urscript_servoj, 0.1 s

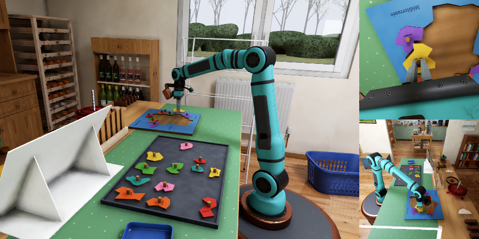R joints 36 10 99 0 70 -35, 613 -406 70, 0 0 -100, 3 100 0, 10. Camera 349 1089 527, 16 -93 -33, -98 -18 4
servoj([0.6336, 0.1790, 1.7320, 0.0005, 1.2276, -0.6051])
rq_move(231)

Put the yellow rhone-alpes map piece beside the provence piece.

servoj([0.6366, 0.1849, 1.7404, -0.0014, 1.2127, -0.6086])
rq_move(254)
